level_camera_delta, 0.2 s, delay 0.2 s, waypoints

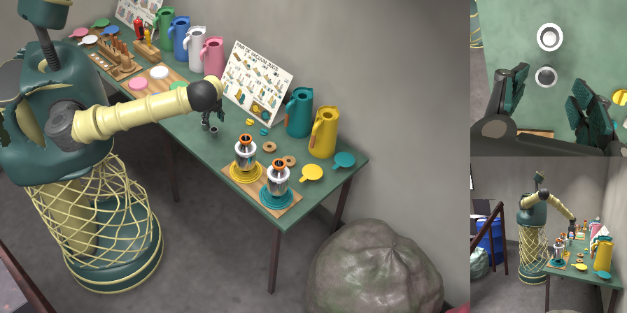R -130 1553 1620, 0 100 0, 86 0 51, 67. Base. Camera 1665, -1 75 66, 100 1 0

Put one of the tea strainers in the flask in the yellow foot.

R500504498500500500500 B500500500
